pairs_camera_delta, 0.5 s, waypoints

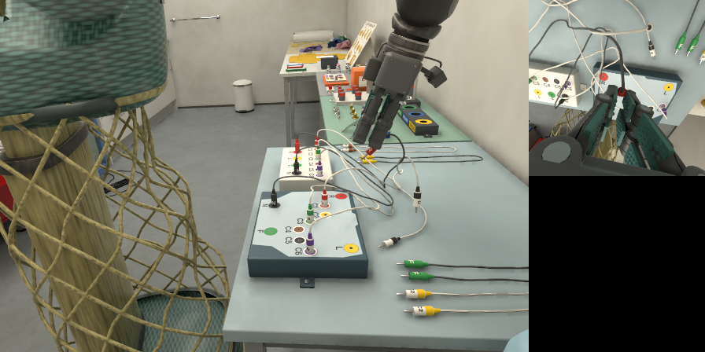R 192 -76 652, -23 84 49, -24 44 -86, 11. Base. Camera 424, -7 -90 -43

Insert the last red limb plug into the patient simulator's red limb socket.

position x=-50 y=+5 z=+54 rotation rx=-4.9 ry=+5.1 rz=-20.5 grip=-11 | base forward=+0 left=+0 turn_left=+0.0
